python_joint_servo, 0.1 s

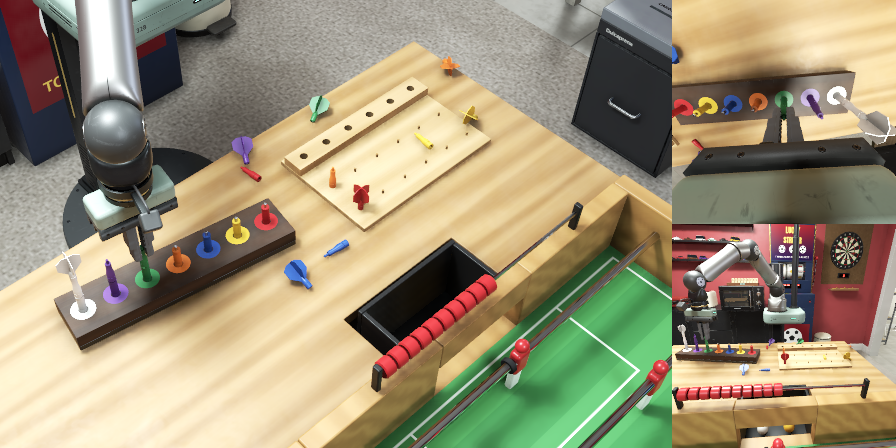R joints 28 51 -5 70 5 59 -25, 592 -335 104, 0 0 -100, -15 -99 0, 7. Torso joints 517. Base. Camera 1377 -716 1130, -47 45 -76, 68 73 1
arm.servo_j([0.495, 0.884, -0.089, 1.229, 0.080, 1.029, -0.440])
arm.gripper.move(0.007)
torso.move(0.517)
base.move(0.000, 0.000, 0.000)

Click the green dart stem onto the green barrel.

arm.servo_j([0.497, 0.887, -0.088, 1.222, 0.080, 1.042, -0.441])
arm.gripper.move(0.000)
